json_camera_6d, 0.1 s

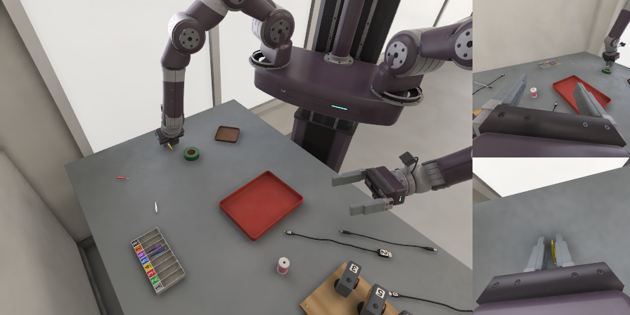R -277 -63 1089, -31 30 90, 82 -39 41, 21. L 269 91 662, -98 22 3, -10 -56 82, 94. Base. Camera 1541, 1 -73 -69
{"right": {"position": [-0.277, -0.063, 1.089], "rotation": [-0.477, -0.870, 0.126, 0.823, -0.392, 0.411], "gripper": 0.021}, "left": {"position": [0.269, 0.091, 0.662], "rotation": [-0.195, -0.800, -0.568, -0.099, -0.560, 0.823], "gripper": 0.094}, "base": [0.000, 0.000, 0.000]}

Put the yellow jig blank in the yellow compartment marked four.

{"right": {"position": [-0.277, -0.063, 1.088], "rotation": [-0.480, -0.868, 0.128, 0.822, -0.394, 0.410], "gripper": 0.021}, "left": {"position": [0.269, 0.091, 0.662], "rotation": [-0.195, -0.800, -0.567, -0.099, -0.559, 0.823], "gripper": 0.094}, "base": [0.000, 0.000, 0.000]}
